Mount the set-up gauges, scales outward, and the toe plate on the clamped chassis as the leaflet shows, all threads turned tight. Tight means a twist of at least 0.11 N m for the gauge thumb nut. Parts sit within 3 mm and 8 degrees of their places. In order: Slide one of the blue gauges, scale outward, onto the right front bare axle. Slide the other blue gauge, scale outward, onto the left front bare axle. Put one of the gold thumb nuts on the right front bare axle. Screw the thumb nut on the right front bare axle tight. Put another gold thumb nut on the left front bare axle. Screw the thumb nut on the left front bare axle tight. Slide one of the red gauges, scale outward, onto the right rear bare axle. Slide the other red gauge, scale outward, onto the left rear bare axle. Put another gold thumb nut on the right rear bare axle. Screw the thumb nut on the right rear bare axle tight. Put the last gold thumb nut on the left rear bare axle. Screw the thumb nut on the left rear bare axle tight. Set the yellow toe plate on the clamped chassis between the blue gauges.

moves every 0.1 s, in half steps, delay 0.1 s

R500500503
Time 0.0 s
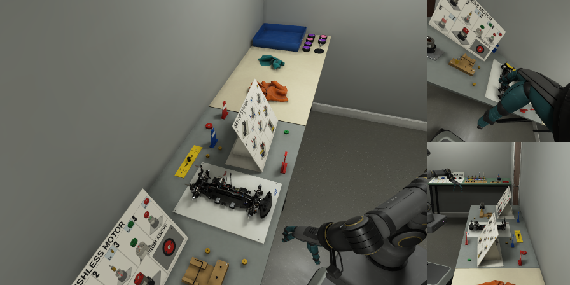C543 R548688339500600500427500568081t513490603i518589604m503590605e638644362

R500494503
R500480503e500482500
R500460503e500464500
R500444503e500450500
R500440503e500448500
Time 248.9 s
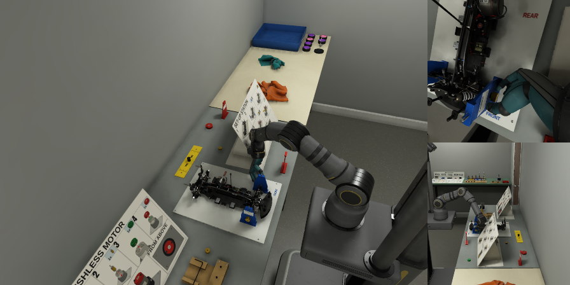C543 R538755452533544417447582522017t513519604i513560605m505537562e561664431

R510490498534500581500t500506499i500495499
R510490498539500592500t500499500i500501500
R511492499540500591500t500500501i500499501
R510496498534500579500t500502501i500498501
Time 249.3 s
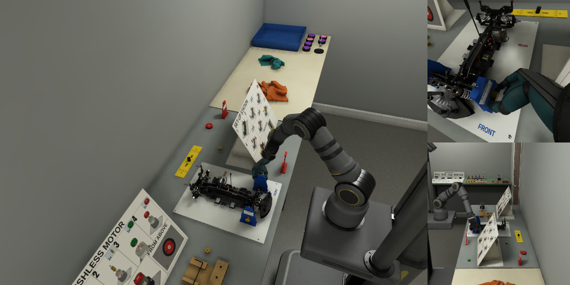C543 R539755452506568427417544534014t513521604i513558605m505537562e570653431

R507498497528500560500i500496500
R504500498517500536500t500505500i500494500
Rt500505500i500494500
R500500500t500505500i500499500
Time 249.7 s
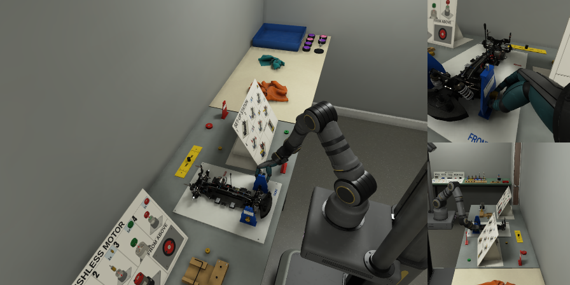C543 R539754452481577439408508539008t513525605i513554606m505537562e580650435

Rt500503500
Rt500508498i501489497m500500499
Rt501516494i503480493m500500497
Rt502522491i504474489
R500500500499500498500m500500497
R498500501495500489500m500500497
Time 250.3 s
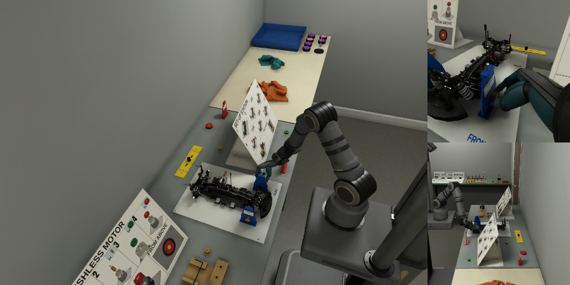C543 R539755452481577439408508539005t513527604i514553606m505537560e580650435

R496500502489500476500
R495500503482498457500m500500497
R493502503475498441500
R493504503471500428500
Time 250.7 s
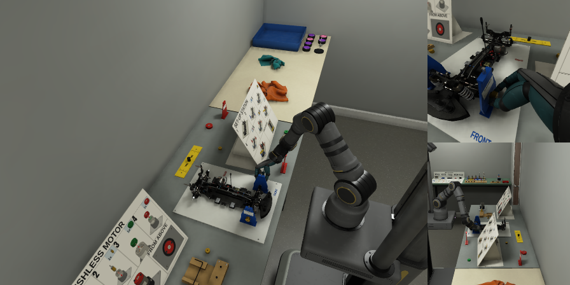C543 R539755452494574433411526537005t512527605i515552606m505537556e577650434

R493504503468500422500t504523491m500500498
R493502503470500421500t505520493i502479492m500500498
R493504503470500426500t505516494i501483494
R495504503476500438500t505517494m500501499
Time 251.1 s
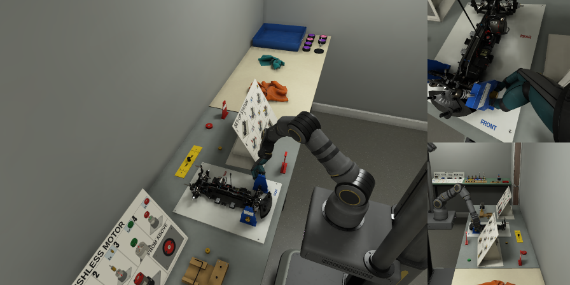C543 R539755452528552419437573526005t511527605i514552606m505537554e563660430

R495502503483500455500t504514495i501486495
R496500502490500474500t502505499i502495499m500500501
Rt501500500i501501500m500499501
Rt501499500i501502500
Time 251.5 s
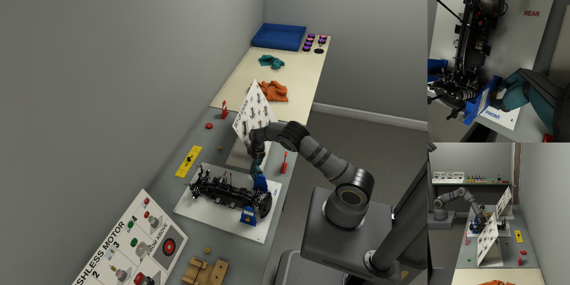C543 R539755452538539416454587519006t510526605i514552606m505537554e559666431

R498498501t501498500i501502500
Ri501502500
Rt500495500i500505500m500500501
Rt501494500i499506500m500500504
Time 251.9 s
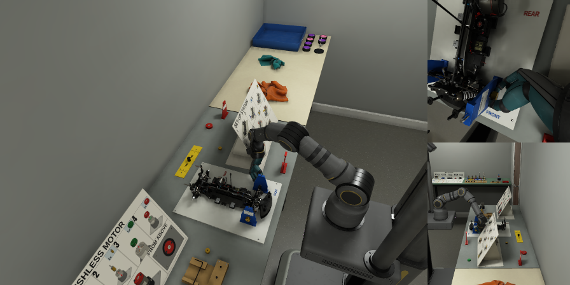C543 R538755452538538416454587519010t511524605i515555606m505537554e559667431

Rt501496500i498504500m500500505
Rm500500505
Rt501500500m500500504
Rm500500502
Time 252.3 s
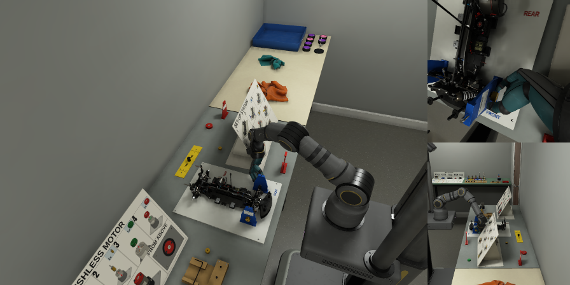C543 R538755452537538416454587519017t512519605i513560606m505536560e559667431

R500500500501500502500m500500502
R502498499505500511500
R502496499510500526500
R504494500518500544500
R506492499523502560500
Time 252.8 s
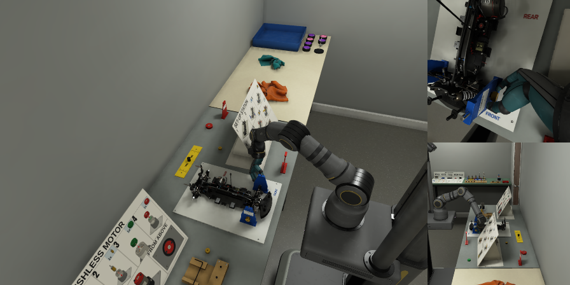C543 R538755452533545417446581522017t512519605i513560606m505536562e561662430

R508492498528502571500
R508492498532500578500
R508494498534500577500
R508496498531500572500t500504500i500495500
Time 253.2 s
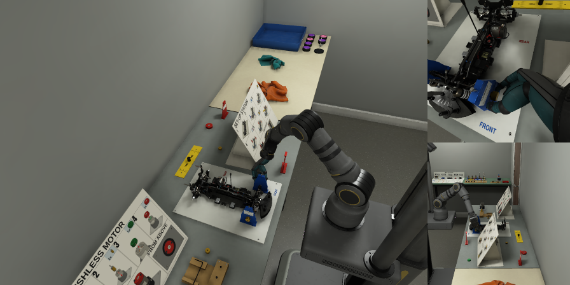C543 R539755452508568427418546534017t512519605i513560606m505536562e573651431

R508498498524500557500t500506500i500493500
R506498499520500544500t500506500i500492500
R502498499512500525500t500505500i500492500
Rt500505500i500497499
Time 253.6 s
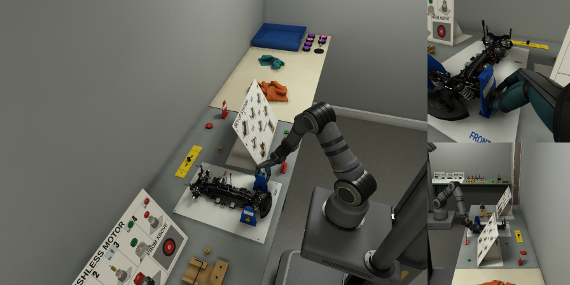C543 R539754452484576437409513538009t513524605i513555606m506536562e579650434

R500500500
Rt501509497i502486496m500500499
R500500500t502517494i504478493m500500497
R500500500499500498500t502523490i505472488
R498500501495500489500m500500497
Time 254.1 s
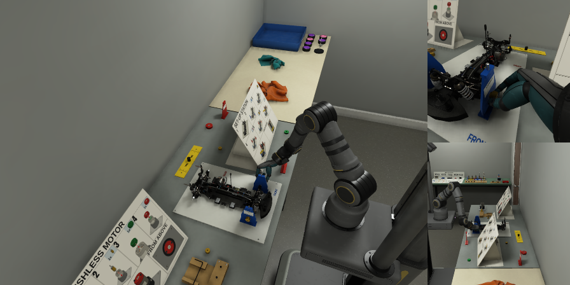C543 R539755452481577439408507539005t513527605i513553606m506536561e579650435

R496500502489500476500t502522491m500500497
R495500503482498457500
R495502503475498441500m500500497
R493502503471500428500
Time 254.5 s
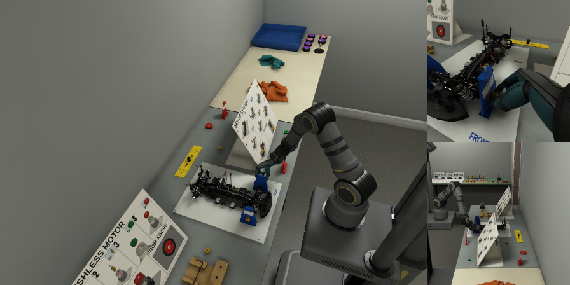C543 R539755452490575434410521538005t512527605i514552606m506537557e577650433

R493502503468500422500
R493502503470500421500t504520493i503478491m500500498
R493502503470500426500t506517494i503481493
R493502503476500438500t506520492i503479491m500501498
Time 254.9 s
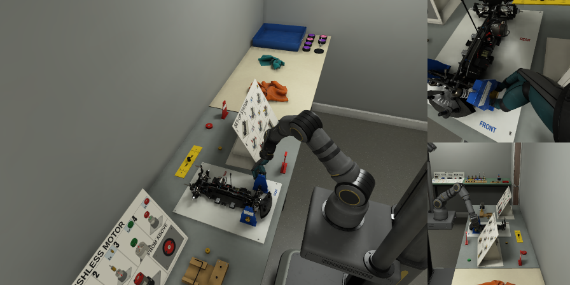C543 R539755452525555420433569527005t510527604i514551606m506537554e563660430

R495502503482500456500t506518493i501480492
R496500500490500474500t506520492i500478491
Rt507522491i503477490
Rt507523490i502476489
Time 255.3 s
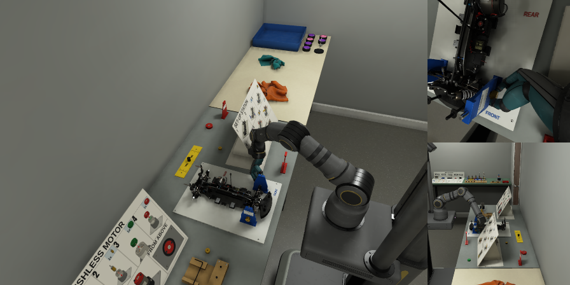C543 R539756452537540416453586520005t510527604i515551606m506538553e559667431

Rt508523491i502476489
hold
Rt506517494i502482493
Rt502506498i501494498
Rt500499500i501501500
Rt500498500i501501500
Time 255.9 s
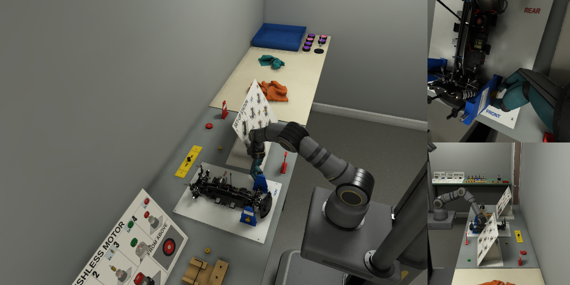C543 R539755451538538416455587519005t510527604i513552606m506538553e558667430

Rt501498500i501501500
Ri500501500
Rt501496499i500505499m500500501
Rt502492500i500508499m500499505
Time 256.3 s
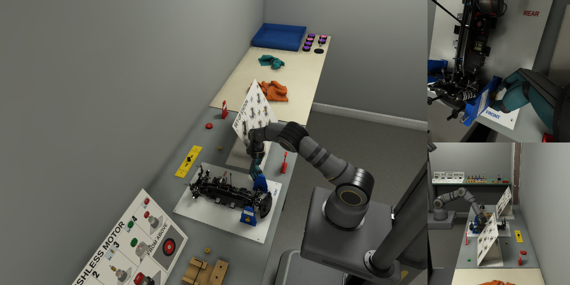C543 R538755452537539416454587519010t510524604i514554606m506538553e558667431

Rt502494500i499506499m500500505
Rt501498501i499502500m500500505
R500498500502500504500m500500505
R502496499506500517500
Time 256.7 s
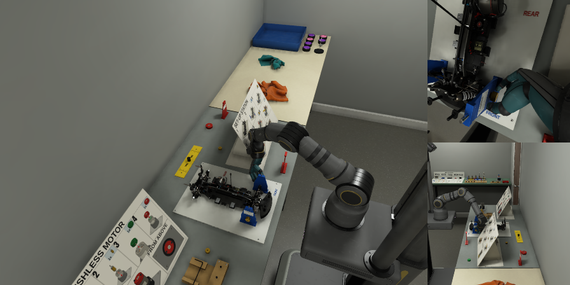C543 R538755452537539416454587519019t512518604i513561605m506537558e558667431

R504494498515500537500t501501500
R506492499525500563500
R509490500534500583500
R512490501541500602500
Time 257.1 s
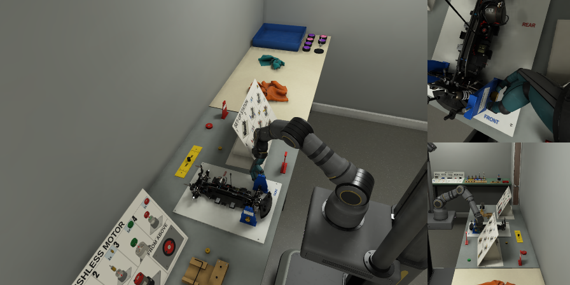C543 R538755452525555420433569527017t513519605i513560606m506537562e566656430

R515490500547500615500
R517494499550500622500
R516498497553502623500t500504500i500496500
R514504496550502616500t500506500i500494500
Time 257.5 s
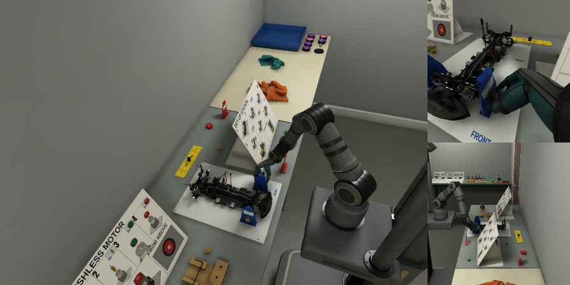C543 R539754451477576439407501537017t513519605i513560606m506537562e582652439

R511506495546504604500i500494500
R509506496538502586500t500505500i500494500
R507506497527502562500t500503499i501496499
R504502498508500523500t501509497i502489496m500500499
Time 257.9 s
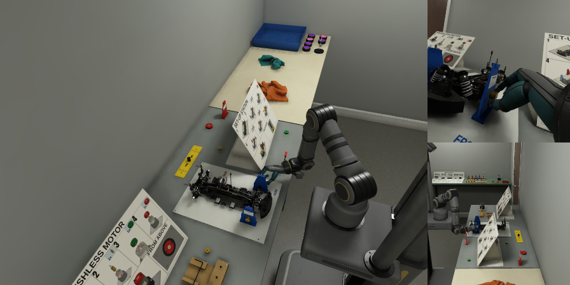C543 R540755451432561459427439530008t513525605i513555606m506537562e589668453

R498498501492500482500t501514495i503484494m500500497
R493494503476498443500t501517493i503480492
R490492507466498417500t501518493i503479492m500500497
R486494509456498395500t502520492i503478491m500500497
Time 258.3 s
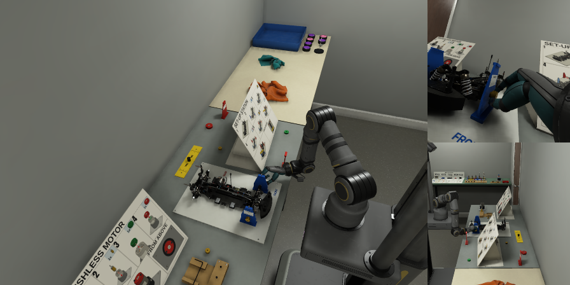C543 R540755451437564457423445532005t513527604i513553605m506537559e588664450

R486498509452500383500t503520492
R485500507451500375500i501479491m500500497
R485504500452500374500t503521491
R486508498456500382500
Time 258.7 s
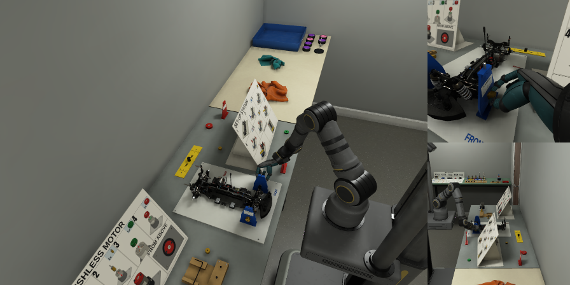C543 R539754453486574435408515537004t513527604i522550604m506537556e578651435

R489514496461498392500t505520492m500500498
R493516494468498411500
R498516492475498432500
R505514491483498459500t498511496i494492497m500501499
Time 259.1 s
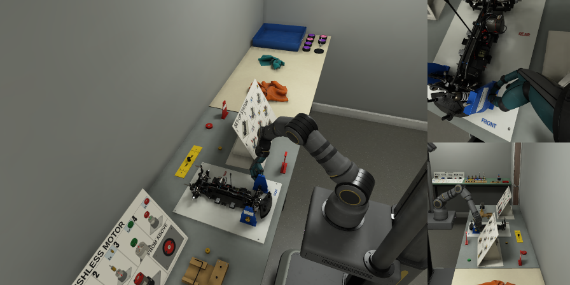C543 R537754453528550418439575526000t516531603i521545603m506537554e563660430

R508510489491498480500t498506498i494498499m500501501
Rt498501500i495503501m500500502
Rm500499503
Rm500499503
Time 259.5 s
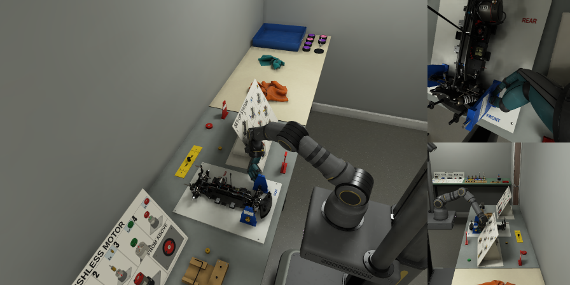C543 R536754452536539415454586520000t513530603i516544602m506538554e559667431

hold
Rt499499500i498505502m500500503
Rt499493501i498512503m500500504
Rt499489501i498516503m499500505
Rt499489501i497518503
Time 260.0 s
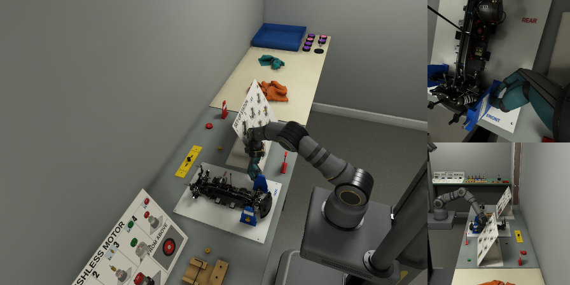C543 R536754452537539416454586520004t513525604i515548603m506537560e559667431

R507502497t500492501i498511501
Rt500497500i499503500
hold
Rt500501500
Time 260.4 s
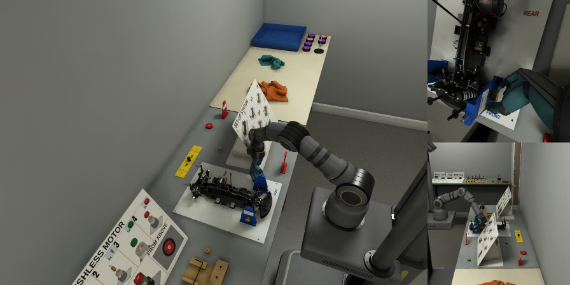C543 R538755452537538415454587519020t513517605i513562605m505537562e559667431

Ri500499500
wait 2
R503498501508500516500t500503500i500497500
R504494500515500537500t501508499i501492499m500500499
R506490499525500563500t500501500i500499500m501500500
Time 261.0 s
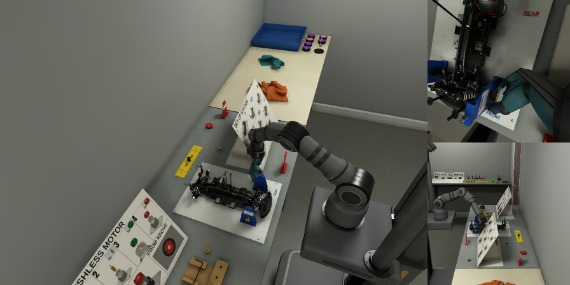C543 R538755452536540416452586520018t513518605i513561605m505537562e559666431

R508490498534500581500
R510492498539500592500m500500501
R512494497539500592500t500503500i500497500
R510496498534500579500t500506500i500495500
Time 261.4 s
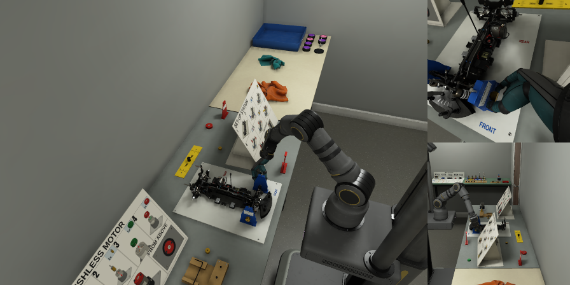C543 R539755452512566425420551533016t513520605i513560605m506537562e570653431

R507498497526500561500i500495500
R504498498517500536500t500505500i500495500
Rt500505500
Rt500505500i500499500
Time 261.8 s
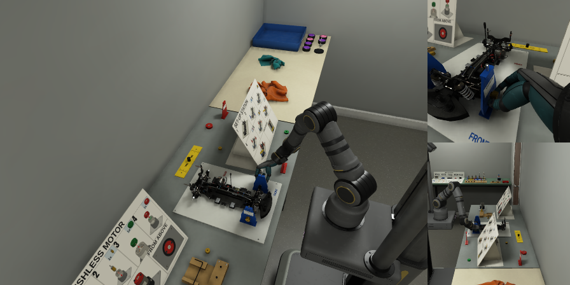C543 R539754451482576438408509538008t513525605i513555606m505536563e580650435

Rt500504498i501494498
Rt501513495i502485495m500500498
Rt502520491i504477491m500500497
Rt502522491i504476490
R500500500499500498500m500500497
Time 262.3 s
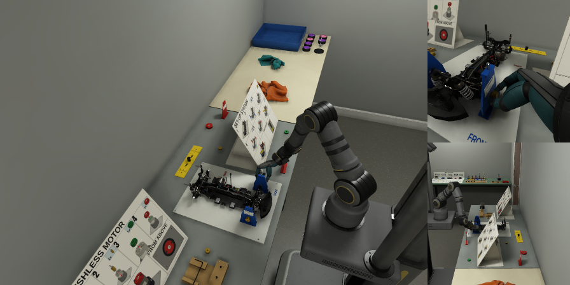C543 R539755451481577439408507538005t513528604i516553606m505537560e580650435

R498498501495500489500
R496500502489500476500m500500497
R495500503482500457500
R494502505475500441500
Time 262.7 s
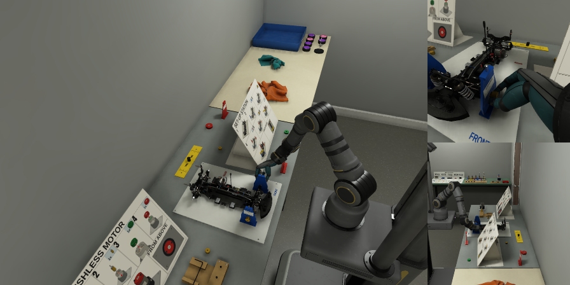C543 R539755451487576436409517538005t513528604i514553605m505537557e579650434

R491504504471500428500t503522491i503478491m500500497
R493506503467500420500
R491504504468500422500
R493504503470500426500
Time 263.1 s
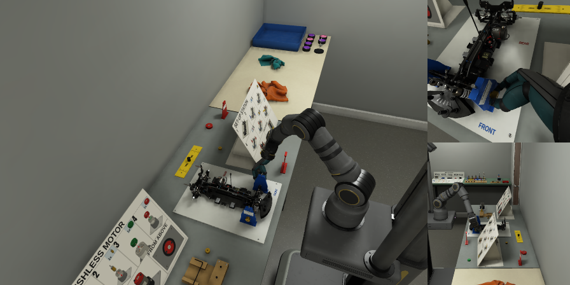C543 R539755451518561423426560530005t511527604i515552605m505537554e569654431

R495504503477500440500t506523491m500501499
R495502503483500455500
R495500503490500474500e475538498
hold
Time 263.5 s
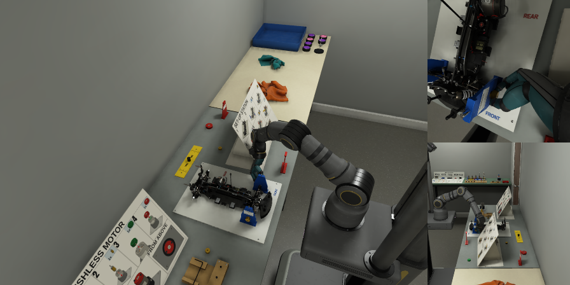C543 R539756451537540416453586520004t511528604i515551605m505538553e559666430

R495496503t508522491
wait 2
Rt504512496i500490496
Rt499500500i500499500
Rt500499500i501501500
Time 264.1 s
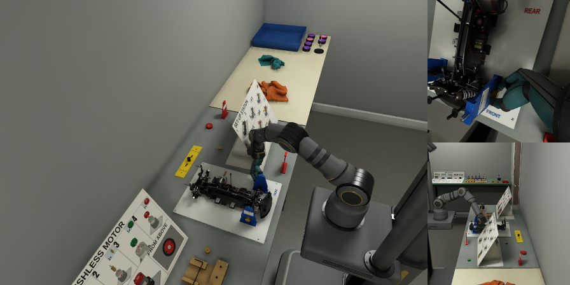C543 R539755451538539416455587520005t510527604i514552605m505538553e558667430

Rt501499500i501501500
Rt501499500i500501500
Rt501498500i500502500
Rt501493500i499507500m500499503
Rt502493500m500500505
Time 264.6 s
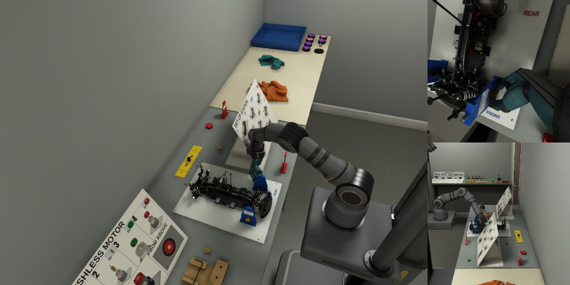C543 R538755452537539416454587520010t510524605i515555606m505538553e558667430

Rt502496500i499503500m500500505
Ri498500500m500500505
R500498500502500510500i499499500m500499504
R503496501510500526500
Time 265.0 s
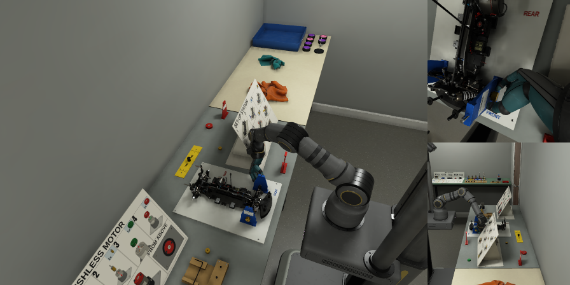C543 R538755452537539416454587519018t512519605i513560606m505537560e558667430

R504494500521500550500m500500502
R509490500529500572500
R511490499538500595500
R513490500544500610500
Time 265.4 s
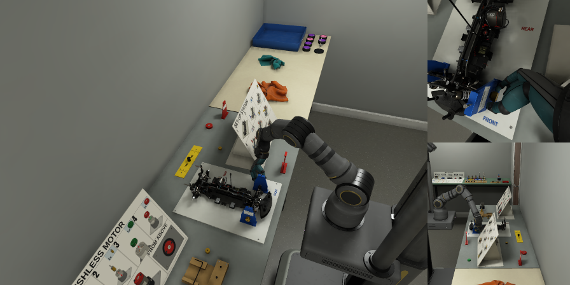C543 R538755452521559422429564529017t512519605i513560606m505536562e567655430

R515492500550502618500
R516496497553502623500
R515500495551502620500t500506500i499494500
R514504496550502611500
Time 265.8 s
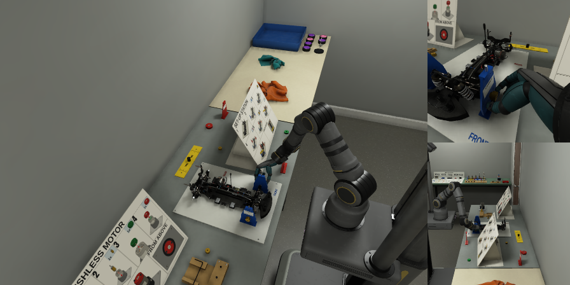C543 R539754451476576439407501538017t512519605i513560606m505537562e579651436

R511506495542502595500t500506500i500494500
R507506497534502577500t500505500i500498500
R505504496518500543500t500504499i501493498
R500500500501500502500t501511496i502485495m500500498
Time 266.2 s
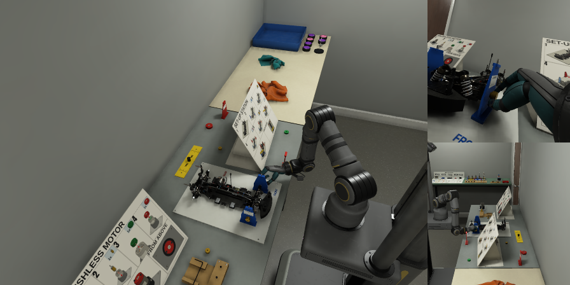C543 R540755451432561459427439531008t513525605i512555606m505537562e587667452

R495496503482498462500t501514494i503482493m500500497
R492494506470498430500t502517493i504480492
R488494508461498406500t502518493i504479491m500500497
R486496509455500389500t503519493
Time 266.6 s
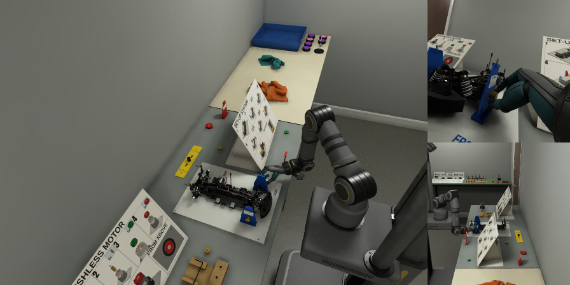C543 R539754452446569452416458534005t513527604i515552605m505537559e584657444

R485500507452500377500m500500497
R485504505450500373500t503520492
R486510502453500376500t503519492m500500497
R489516501458500385500
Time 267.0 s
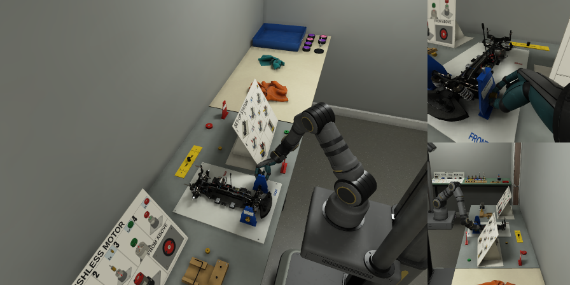C543 R539753452493573432410525536003t513528604i518549604m505537556e576651433

R495518498465500401500
R500518496472498420500i499485494m500501498
R506516493479498446500t499511496i498489496
R511512490488498470500t499506498i497495498m500501500
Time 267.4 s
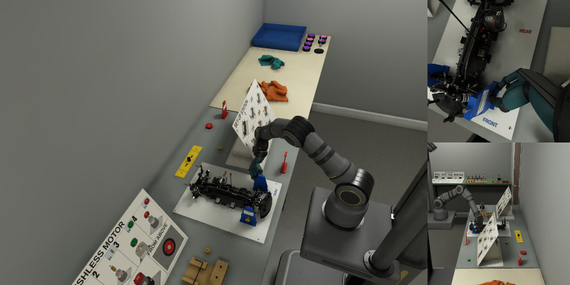C543 R537754453531547418443579524000t515530603i518545603m505537554e561662430

Rt499501500i497501501m500500502
Rt500501500i498503501m500499503
hold
Rt500501500m500499503
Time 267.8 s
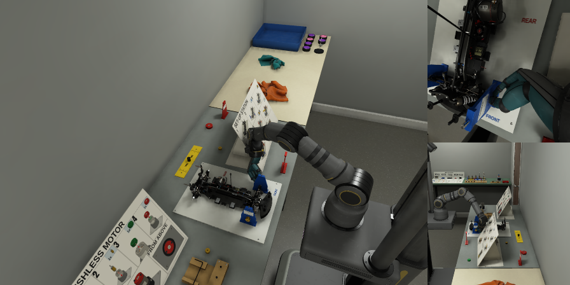C543 R536754453536540416453586521000t513528603i515545602m505537556e558667430

R519506493t499500500i499504502
Rt499496501i498509503m500500503
Rt499491501i497514503m500500504
Rt500490501i498516503m500500504
Ri497519503
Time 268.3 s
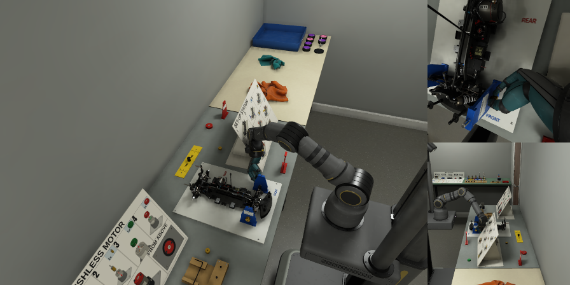C543 R538755452537539416454586520013t513521604i513555605m505536561e559667430

Rt500496500i499507500
Ri500502500
Ri500499500
hold
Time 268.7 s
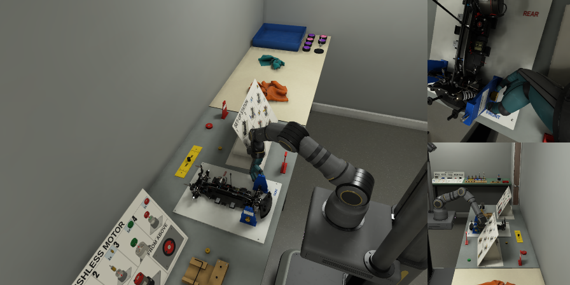C543 R538755452537539416454587520020t513517604i513562605m505536562e559667430

Ri500499500
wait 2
R502498499506500517500t500502500i500498500
R504496498514500535500t501509498i501491498m500500499
R506492499524500562500t500503500i500497500m500501500
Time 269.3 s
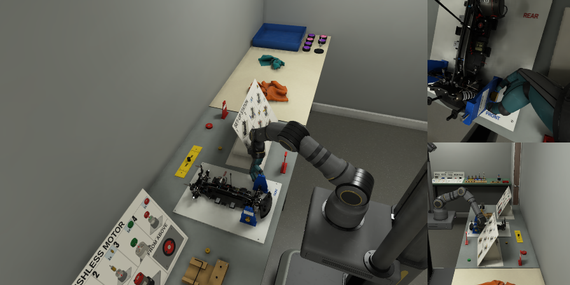C543 R538755452533545417446581522015t513520604i513558605m505536562e560664430

R509490500534500581500t501510498i501490498m500500499
R511490499539500592500t499497501i499504501m500500501
R512492497539500592500t499498501i499501501
R512496497534500579500t499500500i500498500
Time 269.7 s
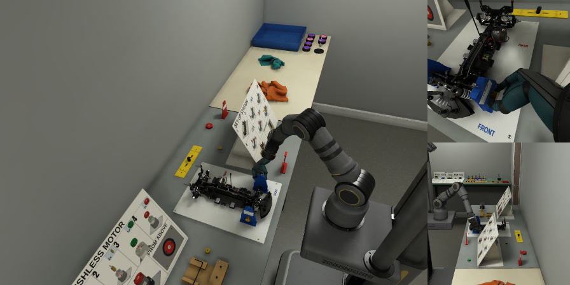C543 R539754452507569427417544534011t513523604i513556605m505536562e569653430

R507498497526500561500t501510498i502488497m500500498
R504500498517500536500t500501500i500499500m499500500
Rt500502501i500501500m500500501
R500498500503500505500t500503500i500495499m500500501
